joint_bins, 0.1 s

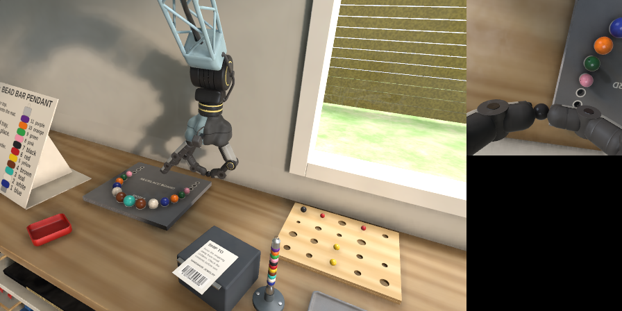R joints 3 56 13 80 -12 45 -89, 841 87 83, -1 4 -100, -21 98 5, 11, tips 0 -21 158, 30 114 166, 0 13 160, -30 111 167. Torso joints 634. Camera 277 -290 480, 79 42 -44, 48 -87 3

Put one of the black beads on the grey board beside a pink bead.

125 130 129 126 128 128 131 0 128 128 128 128 128 128 128 128 128 128 128 128 128
